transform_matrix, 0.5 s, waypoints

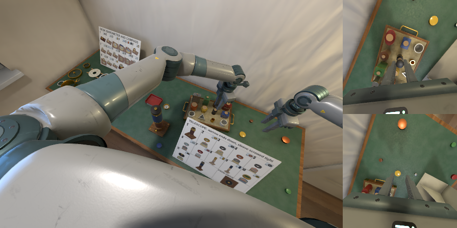R 557 -358 178, 1 0 -100, -99 -15 -1, 41. L 642 -105 125, 0 0 -100, -87 -50 0, 27. Base. Camera 120 19 812, 46 17 -87, 34 -94 0
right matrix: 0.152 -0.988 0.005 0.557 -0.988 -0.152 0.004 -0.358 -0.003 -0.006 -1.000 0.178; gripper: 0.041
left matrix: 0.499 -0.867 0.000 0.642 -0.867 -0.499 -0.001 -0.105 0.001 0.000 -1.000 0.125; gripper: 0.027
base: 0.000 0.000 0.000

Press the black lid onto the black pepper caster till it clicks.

right matrix: 0.160 -0.987 0.005 0.557 -0.987 -0.160 0.003 -0.358 -0.002 -0.006 -1.000 0.177
left matrix: 0.498 -0.867 -0.001 0.642 -0.867 -0.498 0.000 -0.106 -0.001 0.001 -1.000 0.106; gripper: 0.017
base: 0.001 0.000 0.000
